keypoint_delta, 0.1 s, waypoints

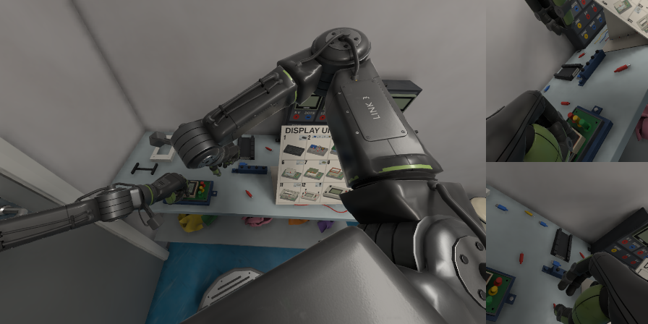R -68 393 311, 0 100 0, 27 0 96, 19, tips 15 30 124, 24 64 125, 6 64 125, -10 41 66, -22 39 59. L -198 514 289, 15 97 20, -52 25 -81, 0, tips 21 -44 80, 18 -48 125, 6 -44 74, -10 -40 66, -23 -38 60. Base. Head -25 49. Camera 596, 0 76 65, 100 0 0

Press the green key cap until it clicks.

R501500501500501505498501496t500500500i500500500m500499500r500500500l500500499 L511500518500501499500501499t501500501i499499500m500500500r500500501l500500500 B500501500 E505499
